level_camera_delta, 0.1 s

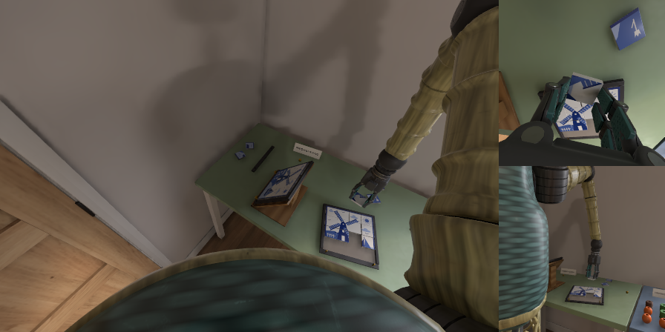R 487 787 468, -14 98 -12, 71 1 -70, 49. Camera 882, 0 77 64, 100 0 0

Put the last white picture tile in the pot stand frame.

R493500474500463499494
